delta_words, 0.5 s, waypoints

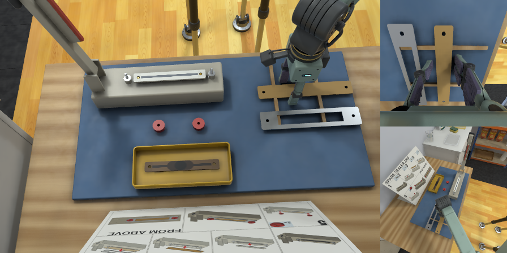R 191 746 430, 0 100 0, -3 0 100, 48. Camera 1580, -5 91 41, 100 6 0

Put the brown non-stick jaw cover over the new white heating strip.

R right 0 tipaway 0 close 20
